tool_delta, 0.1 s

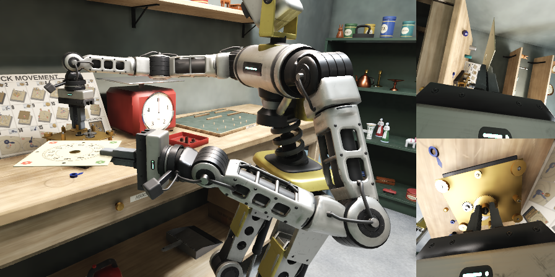R -432 255 1015, 1 100 0, -92 0 38, 18. L -192 204 577, -97 0 24, 0 -100 0, 1. Base. Camera 370, 1 27 96, 100 -3 0

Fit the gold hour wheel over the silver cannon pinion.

R500500513500500500482 L500501500499500500499 B500500500
